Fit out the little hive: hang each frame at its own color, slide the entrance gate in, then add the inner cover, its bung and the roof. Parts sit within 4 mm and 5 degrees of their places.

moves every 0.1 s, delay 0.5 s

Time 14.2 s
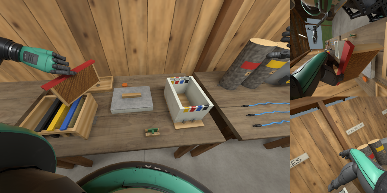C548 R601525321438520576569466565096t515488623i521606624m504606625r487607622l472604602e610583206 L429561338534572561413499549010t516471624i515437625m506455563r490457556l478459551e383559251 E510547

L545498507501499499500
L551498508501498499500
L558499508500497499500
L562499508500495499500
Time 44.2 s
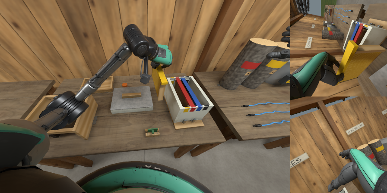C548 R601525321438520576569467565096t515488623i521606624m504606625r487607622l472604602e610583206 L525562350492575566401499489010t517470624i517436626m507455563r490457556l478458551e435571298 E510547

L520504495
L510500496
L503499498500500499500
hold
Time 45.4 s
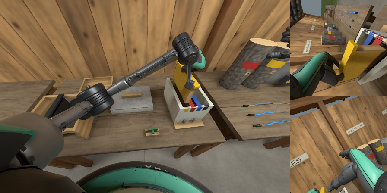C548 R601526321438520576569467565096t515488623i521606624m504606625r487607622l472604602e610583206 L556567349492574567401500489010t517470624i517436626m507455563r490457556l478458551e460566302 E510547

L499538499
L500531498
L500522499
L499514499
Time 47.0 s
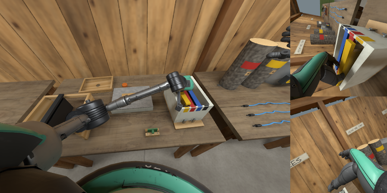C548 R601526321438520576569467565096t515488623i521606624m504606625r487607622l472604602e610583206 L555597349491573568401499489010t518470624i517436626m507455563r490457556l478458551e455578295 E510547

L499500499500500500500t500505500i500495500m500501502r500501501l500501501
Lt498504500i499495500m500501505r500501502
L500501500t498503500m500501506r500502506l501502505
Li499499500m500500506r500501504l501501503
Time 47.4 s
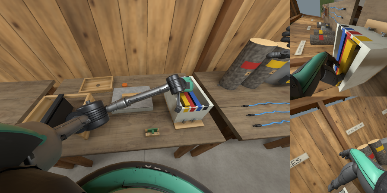C548 R601526321438520576569467565096t515488623i521606624m504606625r487607622l472604602e610583206 L556598349492572569401499489008t518469624i517437626m507455563r490457556l478458551e455578294 E510547

Lt499501501i499500500m500500506r501502504l501501506
Lm500501505r501502503
Lt499500500r500501503l501501504
Ll500500502
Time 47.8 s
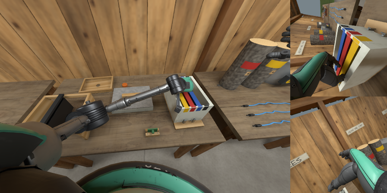C548 R601525321438520576569466565096t515488623i521606624m504606625r487607622l472604602e610583206 L556598349492572569401499489015t517474624i516432626m507456567r490459558l478459553e455579294 E510547

Lr500499502l500500501
hold
hold
L500491500r500500501
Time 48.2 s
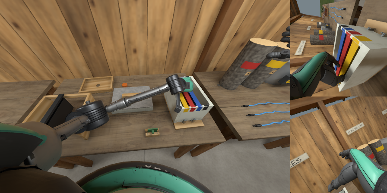C548 R601525321438520576569466565096t515488623i521606624m504606625r487607622l472604602e610583206 L556598349492572569401499489015t516475625i515431626m507457573r491461564l479461558e455579294 E510547

L499482500t500503500i500498500
L496470499498498499500t500504500i500496500
L491460499496495499500
L485449498493493499500
L478443498491491499500
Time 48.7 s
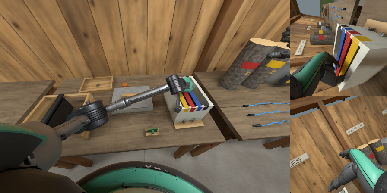C548 R601525321438520576569466565096t515488623i521606624m504606625r487607622l472604602e610583206 L556597349492572569401499489015t515474624i515431626m507457574r491460566l479461559e455578295 E510547

L467445496490491499500e493475516
L457451493490491500500e479472517
L447460492491491500500e471480511
L440470491492492500500
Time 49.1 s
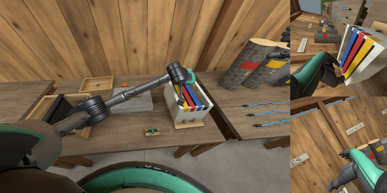C548 R601525321438520576569466565096t515488623i521606624m504606625r487607622l472604602e610583206 L552581348489576564401500483021t515478624i515428626m507457574r490460566l479461559e456573298 E510547

L435481489493493500500
L434489489494493500500
L433496489494494500500
L433500489495496500500
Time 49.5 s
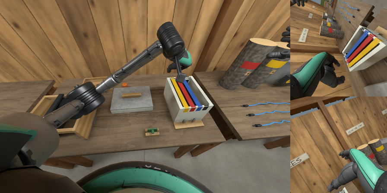C548 R601525321438520576569467565096t515488623i521606624m504606625r487607622l472604602e610583206 L534560345482584551404498471021t515478624i515427626m507457574r490460566l479461559e449564304 E510547

L433504488496497500500
L433508488497497501500
L433511488499498501500e447507456
L434512488e448507447
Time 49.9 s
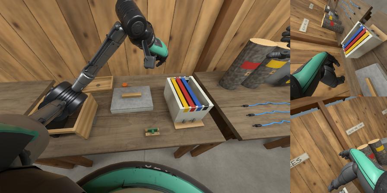C548 R601525321438520576569466565096t515488623i521606624m504606625r487607622l472604602e610583206 L509555341479588543407496463021t515478624i515427626m507457574r490460566l479461559e436564302 E510547

L437514488501501501500e456506442
L440515489501502501500e470512440
L440516490502503501500e488523441
L437518489504504501500e503531442
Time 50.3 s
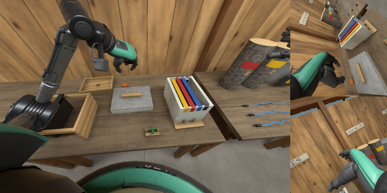C548 R601525321438520576569466565096t515488623i521606624m504606625r487607622l472604602e610583206 L477558335478590538409495459021t515478624i515427626m507457574r490460566l479461559e408568285 E510547

L435522489505504502500e512533445
L434523488505504502500
L434524488506505502500
L434526488507506502500
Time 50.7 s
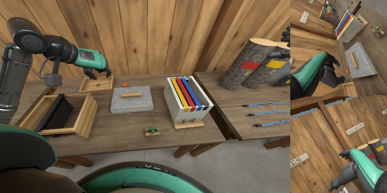C548 R601525321438520576569466565096t515488623i521606624m504606625r487607622l472604602e611583206 L450564331480589540408497462021t515478624i515427626m507457574r490460566l479461559e395575260 E510547

L435527488508507502500
L436529488508508502500
L438530489508508503500
L440531489509508503500
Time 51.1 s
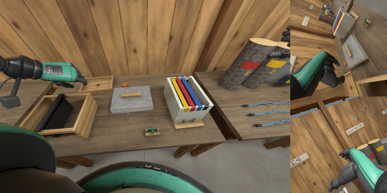C548 R601525321438520576569466565096t515488623i521606624m504606625r487607622l472604602e611583206 L423574325483585549405499469021t515478624i515427626m507457574r490460566l479461559e402587238 E510547

L449530490508507502500
L460527492506506501500
L471520495504504501500
L481514497503502501500
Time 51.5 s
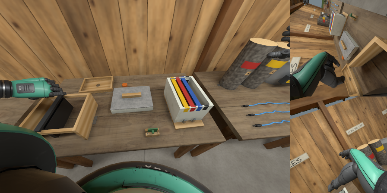C548 R601525321438520576569466565096t515488623i521606624m504606625r487607622l472604602e611583206 L396585321489578561402500481021t515478624i515427626m507457574r490460566l479461559e407591229 E510547

L491508498
L497503499500500501500
hold
hold
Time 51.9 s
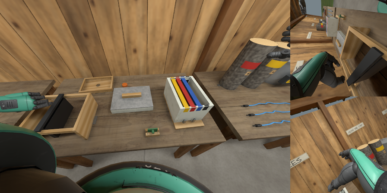C548 R601525321438520576569466565096t515488623i521606624m504606625r487607622l472604602e611583206 L379596318495571570400501491021t515478624i515427626m507457574r490460566l479461559e407590228 E510547

hold
hold
L500505502
L500512503500501500500
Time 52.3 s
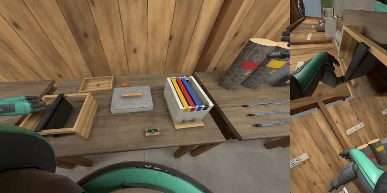C548 R601525321438520576569466565096t515488623i521606624m504606625r487607622l472604602e610583206 L377598317495571571400501492021t515478624i515427626m507457574r490460566l479461559e406590228 E510547

L500519503
L499522503t500496500i500504500
L500520501500500501500t500494500i500506500
L500514500i500506500
L500507500t500495500i500506500
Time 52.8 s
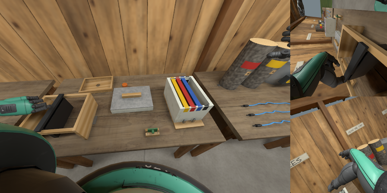C548 R601525321438520576569466565096t515488623i521606624m504606625r487607622l472604602e610583206 L377601318495571571400500493021t515478624i515427626m507457574r490460566l479461559e406590228 E510547

Lt500496500i500506500
Lt500501500
Lt501493498i501508497r500499499
Lt501485496i502515495m500500497r500500497l500500497
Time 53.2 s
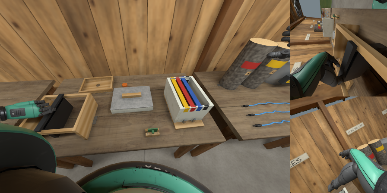C548 R601525321438520576569466565096t515488623i521606624m504606625r487607622l472604602e611583206 L377609319495570571400500493014t515473624i515433626m507457574r490460566l479461559e408591228 E510547

Lt502478493i503519493l501500497
Lm500500497r500500497
Li503519493m500500497r500500497l501499498
L500498500m500500497l500500498
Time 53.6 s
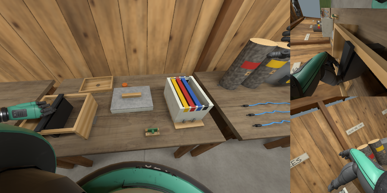C548 R601525321438520576569466565096t515488623i521606624m504606625r487607622l472604602e610583206 L377610319495570571400500493011t515473625i515436626m507457574r490460566l479461559e408592228 E510547

L500492500m500500497r500500497l500500498
L500482500m500500497l500500498
L500469500m500500497r499500497l500499498
L501459500
L501453500500501499500m500500497r500499498l500499498
